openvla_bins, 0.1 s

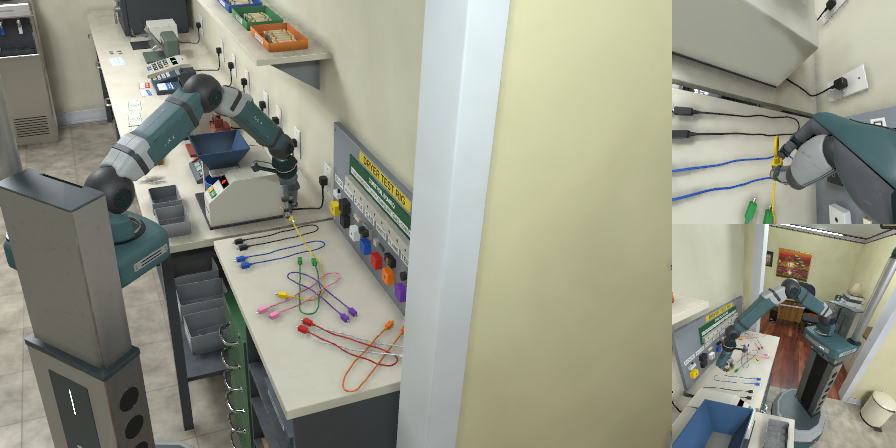R -147 -32 2204, -2 100 9, 28 -8 96, 2, tips 13 35 125, 17 57 126, 6 45 62. Base. Camera 2007, 0 -87 -50

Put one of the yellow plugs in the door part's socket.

132 127 134 131 116 112 0 129 131 127 128 126 127 128 128 128 128 128 128
